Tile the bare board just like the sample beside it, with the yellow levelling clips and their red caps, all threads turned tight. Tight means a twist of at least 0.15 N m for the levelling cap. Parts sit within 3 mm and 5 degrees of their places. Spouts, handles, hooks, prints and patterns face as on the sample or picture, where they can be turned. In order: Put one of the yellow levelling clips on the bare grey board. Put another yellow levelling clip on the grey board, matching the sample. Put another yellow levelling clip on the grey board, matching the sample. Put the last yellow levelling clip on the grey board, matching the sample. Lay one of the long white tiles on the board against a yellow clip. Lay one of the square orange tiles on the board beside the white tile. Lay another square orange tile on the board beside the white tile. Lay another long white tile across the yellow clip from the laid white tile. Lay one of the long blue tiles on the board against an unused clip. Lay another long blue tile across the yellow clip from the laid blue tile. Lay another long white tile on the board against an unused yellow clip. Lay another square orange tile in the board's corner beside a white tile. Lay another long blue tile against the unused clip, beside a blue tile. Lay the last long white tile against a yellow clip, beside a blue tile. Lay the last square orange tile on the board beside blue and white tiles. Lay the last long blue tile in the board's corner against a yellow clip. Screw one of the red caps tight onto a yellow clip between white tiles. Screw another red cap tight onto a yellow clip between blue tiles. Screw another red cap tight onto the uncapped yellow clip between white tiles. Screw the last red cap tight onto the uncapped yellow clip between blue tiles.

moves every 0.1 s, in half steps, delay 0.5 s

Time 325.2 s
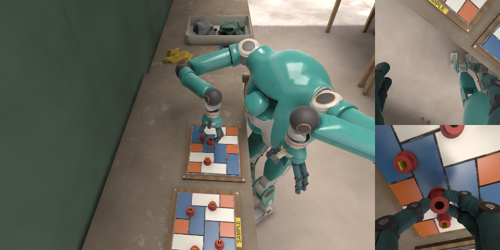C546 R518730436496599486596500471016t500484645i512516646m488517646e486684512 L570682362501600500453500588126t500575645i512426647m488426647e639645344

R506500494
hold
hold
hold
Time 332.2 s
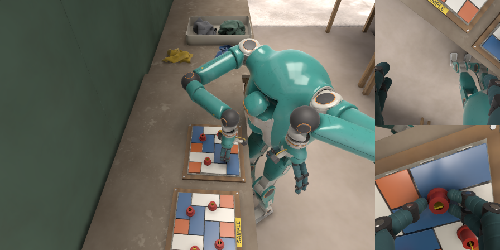C546 R534739422501600499476499403027t500477645i512522646m488521646e494683486 L570682362501600500453500588126t500575645i512426647m488426647e639645344

R498500500500392500500
R498500498500392500500
R498500496500394500500
R500500498500394500500
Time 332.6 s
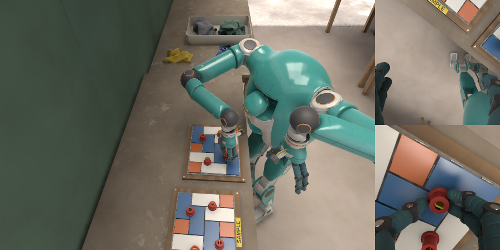C546 R534739422501600499553498415027t500477645i512522646m488521646e493680486 L570682362501600500453500588126t500575645i512426647m488426647e639645344

R500500498500392500500e500486498
R498500498500392500500
R498500498498392500500
R502500498498392498500
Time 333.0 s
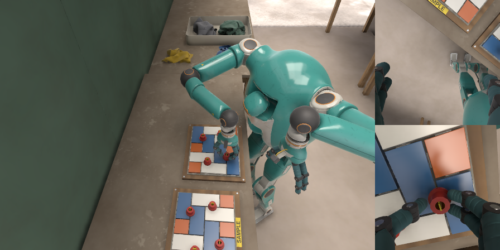C546 R533739422501600499598499480027t500477645i512522646m488521646e493678486 L570682362501600500453500588126t500575645i512426647m488426647e639645344

R502500498500394500500
R502500498500394500500
R502500498500400500500
R500500500500436500500e500490498
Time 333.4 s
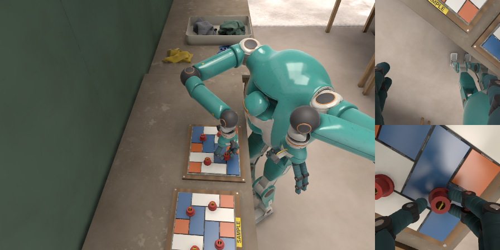C546 R533739421501600499583499556027t500477645i512522646m488522646e494675486 L570682362501600500453500588126t500575645i512426647m488426647e639645344

hold
hold
hold
R500500500500504500500t500504500i500495500m500496500
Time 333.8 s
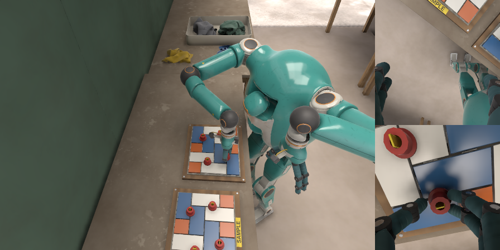C546 R534739421502600499518500598027t500477645i512522646m488522646e494674485 L570682362501600500453500588126t500575645i512426647m488426647e639645344

R500500500500508500500
R500500500500510500500t500504500m500496500
R500500500500508500500t500504500i500495500m500496500
R500500500500508500500t500503499i500498499m500498499
